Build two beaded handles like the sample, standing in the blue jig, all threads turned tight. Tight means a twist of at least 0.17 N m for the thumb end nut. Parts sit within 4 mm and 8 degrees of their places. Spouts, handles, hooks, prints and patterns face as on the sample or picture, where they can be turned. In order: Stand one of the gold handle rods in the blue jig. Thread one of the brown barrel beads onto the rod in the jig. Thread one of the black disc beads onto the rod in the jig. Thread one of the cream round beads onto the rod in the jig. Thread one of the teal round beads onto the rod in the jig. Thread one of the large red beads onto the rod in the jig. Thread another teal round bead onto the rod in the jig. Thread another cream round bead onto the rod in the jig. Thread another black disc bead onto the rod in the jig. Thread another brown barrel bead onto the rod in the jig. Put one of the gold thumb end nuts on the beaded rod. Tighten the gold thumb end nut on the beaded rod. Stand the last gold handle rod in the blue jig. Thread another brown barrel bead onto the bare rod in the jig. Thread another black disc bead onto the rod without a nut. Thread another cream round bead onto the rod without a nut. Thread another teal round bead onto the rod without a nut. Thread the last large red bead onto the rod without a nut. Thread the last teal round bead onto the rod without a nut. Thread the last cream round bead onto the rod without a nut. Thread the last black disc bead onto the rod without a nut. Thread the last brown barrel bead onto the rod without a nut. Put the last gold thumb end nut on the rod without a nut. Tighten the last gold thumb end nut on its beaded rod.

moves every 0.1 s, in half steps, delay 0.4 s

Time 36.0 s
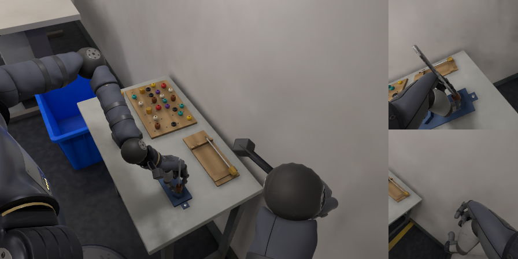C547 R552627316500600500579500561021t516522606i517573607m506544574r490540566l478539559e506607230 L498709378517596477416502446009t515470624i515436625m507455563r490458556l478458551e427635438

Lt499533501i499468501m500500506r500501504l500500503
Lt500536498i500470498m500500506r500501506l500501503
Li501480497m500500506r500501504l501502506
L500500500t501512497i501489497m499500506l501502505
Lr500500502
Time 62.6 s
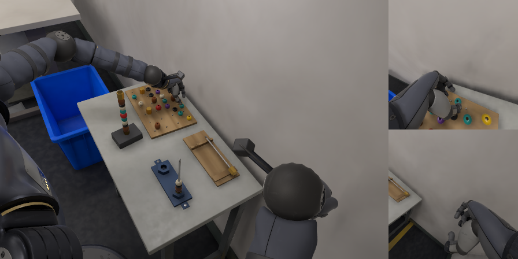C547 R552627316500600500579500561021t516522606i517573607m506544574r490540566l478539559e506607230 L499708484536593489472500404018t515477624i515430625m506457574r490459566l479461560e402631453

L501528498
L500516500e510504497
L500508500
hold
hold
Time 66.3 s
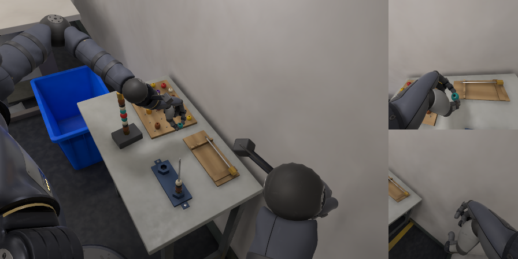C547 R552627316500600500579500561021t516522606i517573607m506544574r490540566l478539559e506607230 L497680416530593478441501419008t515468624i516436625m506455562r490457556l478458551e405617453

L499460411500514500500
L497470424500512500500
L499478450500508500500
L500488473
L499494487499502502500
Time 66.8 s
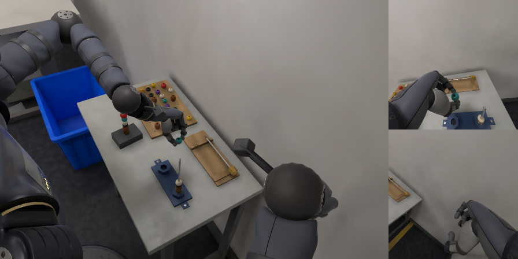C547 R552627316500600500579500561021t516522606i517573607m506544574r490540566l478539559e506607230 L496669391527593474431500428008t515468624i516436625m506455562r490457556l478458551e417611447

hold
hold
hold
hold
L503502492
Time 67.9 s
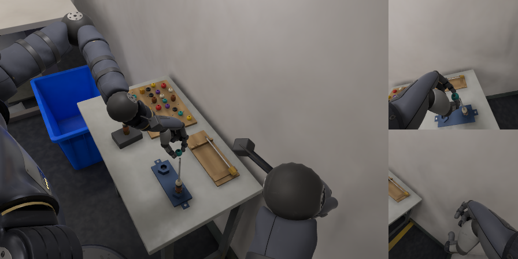C547 R552627316500600500579500561021t516522606i517573607m506544574r490540566l478539559e505607230 L497665378526593473427500432008t515468624i516436625m506455562r490457556l478458551e424610443

L500520500
L500542500
L500564500
Re500498500 L497584500e508550496
L499592502e509550491
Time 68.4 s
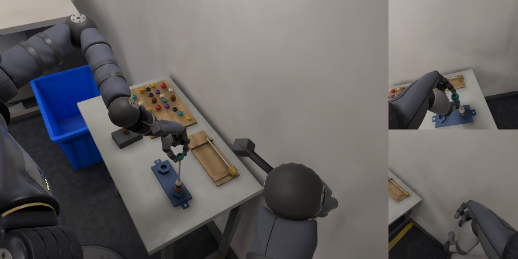C547 R552627316500600500579500561021t516522606i517573607m506544574r490540566l478539559e506607230 L498668377526593473427500432008t515468624i516436625m506455562r490457556l478458551e426611441

L500588500
L498574499
L498550499
L500528500t502492498
L500512500
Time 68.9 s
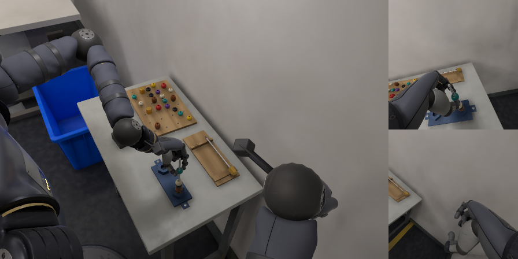C547 R552627316500600500579500561021t516522606i517573607m506544574r490540566l478539559e506607230 L498688377526593473427500432008t515468624i516436625m506455562r490457556l478458551e427621441

hold
hold
L499500502502502501500t500494499i500505499
Lt500498500i500502500
L500500500500500500500t500501500i500499500
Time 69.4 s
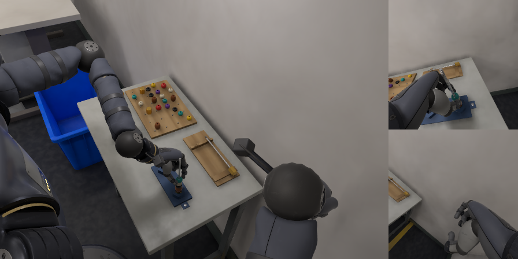C547 R552627316500600500579500561021t516522606i517573607m506544574r490540566l478539559e506607230 L498697377526593473427500432008t516468624i516436625m506455562r490457556l478458551e427630439

L499498502t500502500i500498500
L497486505t500503500i500497500e497484505
L491468513t500504500i500496500
L482448532500498500500t500508500i500495500m500501505r500500503l500502504
L476438554m500502507r500501504l500501503
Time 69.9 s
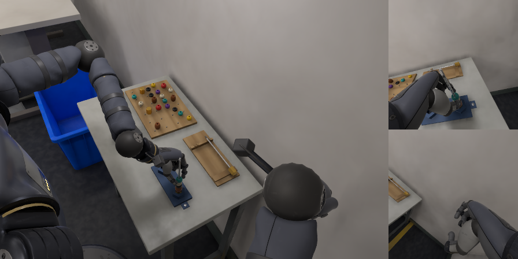C547 R552627316500600500579500561021t516522606i517573607m506544574r490540566l478539559e506607230 L498697377525593473426501432010t516470624i515434625m506455562r490457556l478458551e427629439

L479460581500496500500m500501508r500502507l501502506e435458542
L485492600500494500500i500499500m500500506r500501504l501500503
L491512609499492502500m500500505r500500504l500500503
L492516612500492503500m500500502r500500502l500500502e426496531
L490518611502492501500m500500502r500500502e434492524
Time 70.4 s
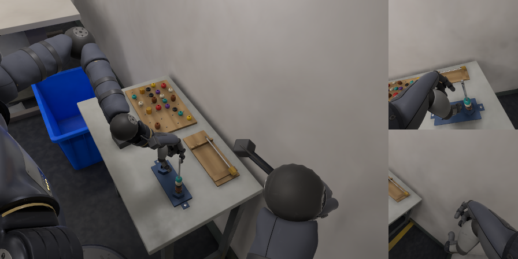C547 R552627316500600500579500561021t516522606i517573607m506544574r490540566l478539559e506607230 L494686386526593473427501431020t516477624i515429625m506456568r490458559l478460554e421622445

L491516609500492500500r500500502e440492519
L491516609500492500500l501500501e445494515
L491514609502492501500r500501501
L488516610502492501500r500501501
L488516610500492500500
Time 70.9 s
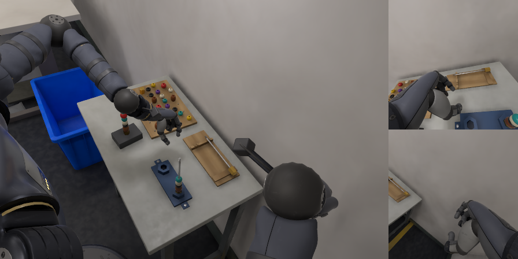C547 R552627316500600500579500561021t516522606i517573607m506544574r490540566l478539559e506607230 L491690418527593475433500426021t516478624i515428625m506457574r490459565l478460558e398618455

L488516610500490500500e472496505
L487516608500488500500
L487514608500488500500
L484516609500488500500
L482516608500488500500e494500501
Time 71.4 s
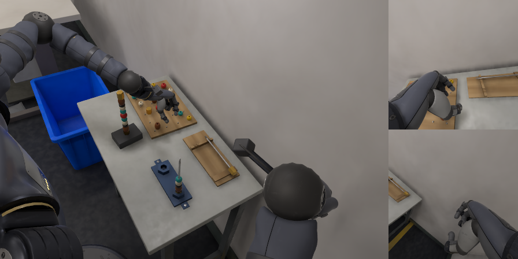C547 R552627316500600500579500561021t516522606i517573607m506544574r490540566l478539559e506607230 L489694448528593478439499421021t516478624i515428625m506457574r490460566l479460559e387618457

L479518608501486498500e500500500
L482516608501486498500
L481516607501484498500
L481516607501484498500
L478518607500484500500
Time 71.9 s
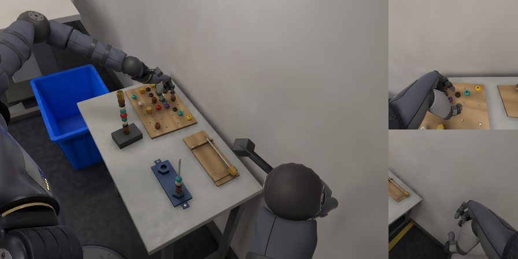C547 R552627316500600500579500561021t516522606i517573607m506544574r490540566l478539559e506607230 L484699478531593481448499414021t516478624i515428625m506457574r490460566l479460559e385618457

L479516605500484500500e533524494
L482516598501486498500e536530491
L488522568501490498500
L493526534
L498518513
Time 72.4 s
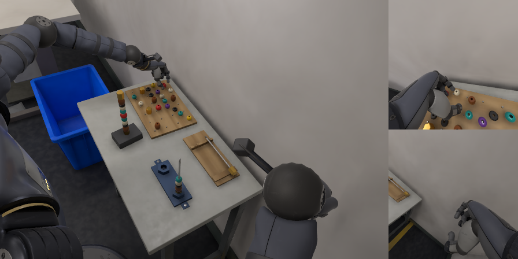C547 R552627316500600500579500561021t516522606i517573607m506544574r490540566l478539559e506607230 L479703507534593485461499408021t516478624i515428625m506457574r490460566l479460559e390623457

hold
hold
hold
hold
L500512500
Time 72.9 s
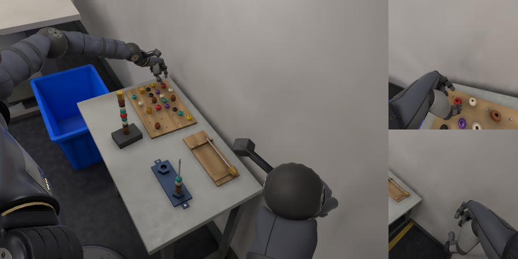C547 R552627316500600500579500561021t516522606i517573607m506544574r490540566l478539559e505607230 L477708517535593487465500406021t516478624i515428625m506457574r490460566l479460559e395630455

L498524499
L498532499500498500500
L500532500
L500526500
L500518500
